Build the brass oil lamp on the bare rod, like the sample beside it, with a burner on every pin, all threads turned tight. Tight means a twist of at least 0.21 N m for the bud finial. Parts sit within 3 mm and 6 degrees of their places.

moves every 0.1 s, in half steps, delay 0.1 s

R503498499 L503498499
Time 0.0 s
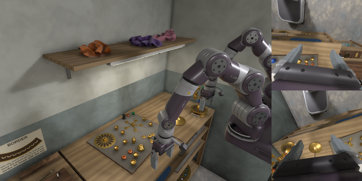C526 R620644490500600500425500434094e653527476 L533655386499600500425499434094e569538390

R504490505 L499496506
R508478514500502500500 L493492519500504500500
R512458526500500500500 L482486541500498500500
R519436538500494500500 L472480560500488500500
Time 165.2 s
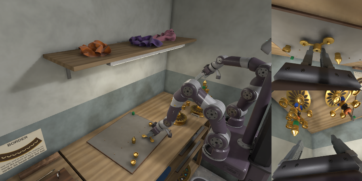C526 R633618562465579551417500444094e691573475 L528698487450579535442500419027e580588449

L526402526500510500500
L537402535500514500500
L547406543500518500500
L552408549500520500500
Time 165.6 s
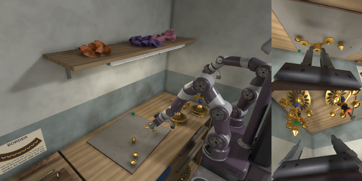C526 R633618562465579551417500444094e691573475 L534679492453579539436500424027e595578441

L556412553500520500500
L560414555502520501500
L563418558503520499500
L566418561501520498500
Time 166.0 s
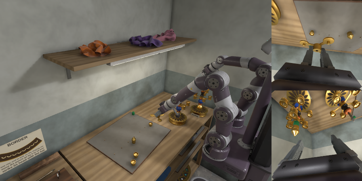C526 R633618562465579551417500444094e691573475 L545661502459579545426499433027e606573434

L567422562500518500500
L567426562500516500500
L569428563503516499500
L571432565503516499500
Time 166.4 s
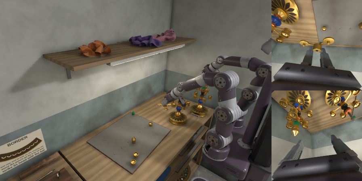C526 R633618562465579551417500444094e691573475 L559646514464579550418499442027e611571431

L572436566500514500500
L573440568500514500500
L578448571501516498500
L578458571503516499500
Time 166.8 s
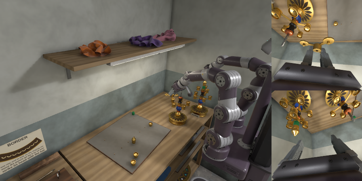C526 R633618562465579551417500444094e691573475 L574633528469579553413499451027e612571435

L580472572503516499500
L576486568503518499500
L561500554501516498500
L541506537500510500500
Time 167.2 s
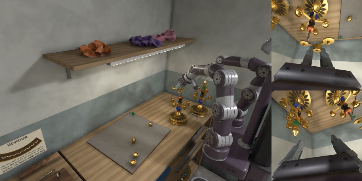C526 R633618562465579551417500444094e691573475 L589629541476579556408500461027e613573443

L520506517
hold
L501498498501502498500
hold
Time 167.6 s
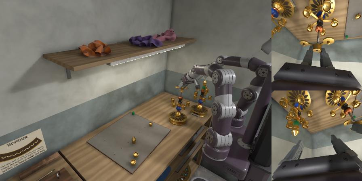C526 R633618562465579551417500444094e691573475 L593630545478579557407500464027e614573445

hold
hold
L501502498
L500506500
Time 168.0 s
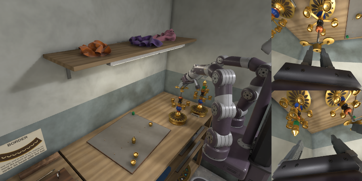C526 R633618562465579551417500444094e691573475 L593630545478579557407500464027e613573445

L500510500
L500510500
L501508498
L501506498502502501500
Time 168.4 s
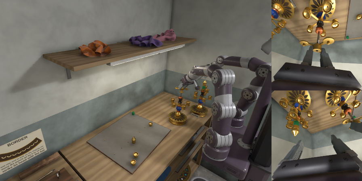C526 R633618562465579551417500444094e691573475 L593632546478579557407500464027e613574446

L501506498
L501510498
L500510500
L501508498
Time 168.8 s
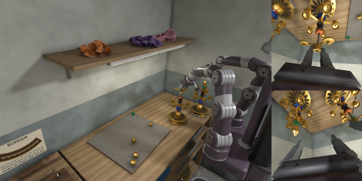C526 R633618562465579551417500444094e691573475 L593634545478579558406500465027e613574446

L501508498
L501508498
L498508499
L498508499
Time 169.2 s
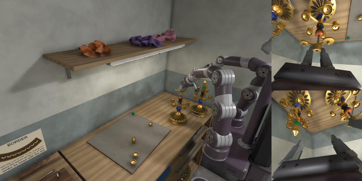C526 R633618562465579551417500444094e691573475 L593637545478579558406500465027e613574446

L501508498
L501510498
hold
L500498500500500500500
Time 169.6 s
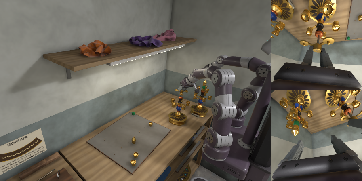C526 R633618562465579551417500444094e691573475 L593637545478578559406500465027e613574446

L500498500498500499500
hold
hold
hold
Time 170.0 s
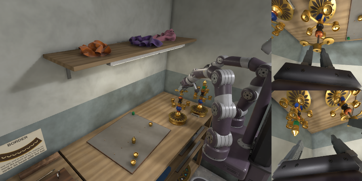C526 R633618562465579551417500444094e691573475 L593637545478579558406500465027e613574446

hold
L500500496500500500500
L500500493
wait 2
L500498500
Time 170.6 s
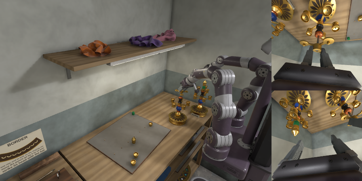C526 R633618562465579551417500444094e691573475 L593637545478579558406500465027e613574446

L500498504
hold
L501498503
L500502500
